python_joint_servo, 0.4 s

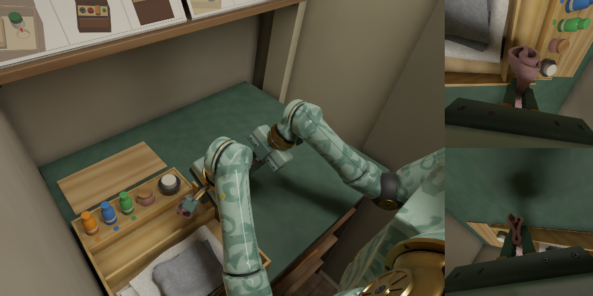R joints 26 -4 -26 108 56 -119 -20, 479 -3 911, 35 39 -85, -93 2 -37, 12. L joints 26 5 -21 116 61 -143 -11, 479 145 916, 39 -2 -92, 92 -2 39, 12. Torso joints 343. Base. Camera 135 416 1495, 53 -50 -69, -66 -75 4
right.servo_j([0.455, -0.074, -0.457, 1.881, 0.978, -2.072, -0.348])
right.gripper.move(0.012)
left.servo_j([0.452, 0.079, -0.371, 2.026, 1.062, -2.503, -0.198])
left.gripper.move(0.012)
torso.move(0.343)
base.move(0.000, 0.000, 0.000)

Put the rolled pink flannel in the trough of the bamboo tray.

right.servo_j([0.597, -0.198, -0.602, 1.591, 0.801, -1.839, -0.352])
right.gripper.move(0.009)
left.servo_j([0.508, 0.203, -0.232, 1.930, 1.157, -2.524, -0.306])
left.gripper.move(0.009)
